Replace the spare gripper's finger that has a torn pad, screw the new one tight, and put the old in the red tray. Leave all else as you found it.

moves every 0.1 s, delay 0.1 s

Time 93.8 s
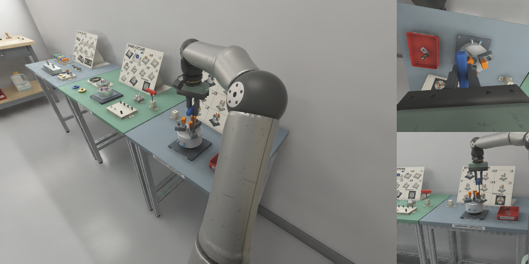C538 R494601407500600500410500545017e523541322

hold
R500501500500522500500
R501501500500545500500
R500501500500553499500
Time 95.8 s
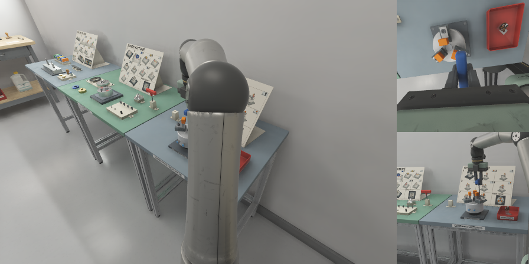C538 R493602407500600500557500418017e504535317

R500501501500553501500
R500501501500553501500
R500501500500553500500e496500501
R500501500500553500500
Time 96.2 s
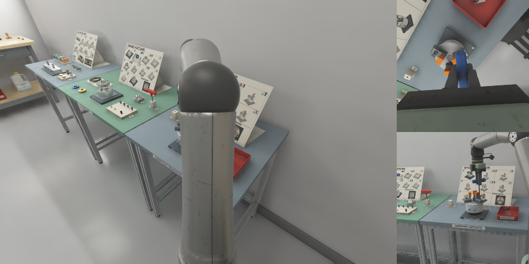C538 R493602407500600500478500402017e502535317

R500501500500553500500
R500501500500553500500
R500500500500548500500
R500496500500526500500
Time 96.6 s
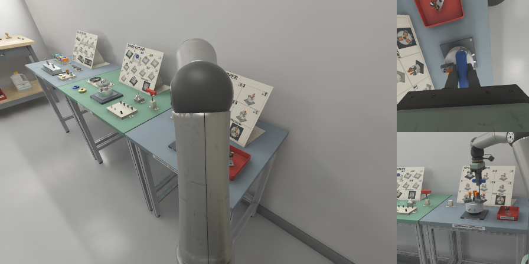C538 R493602407500600500415500447017e499535317

R500493500499501500500
R500493500500484500500
R500497501500474500500
R499499500500462500500
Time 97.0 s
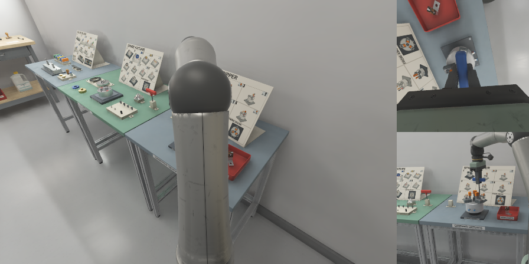C538 R493600407500600500426500433017e499535317

R499500500500451500500e509500500
R500500499500447500500
R500500500500447500500
R499500500500446500500
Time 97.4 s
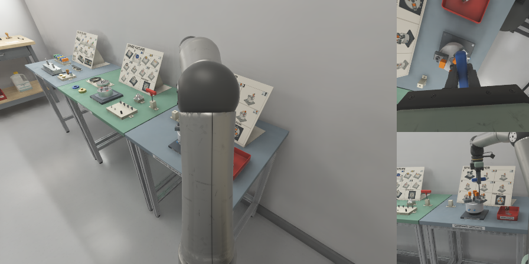C538 R493600407500600500495500400017e502535317

R500500499500446500500
R500500499499446500500
R500500499499446500500
R500500500500447501500e510501501
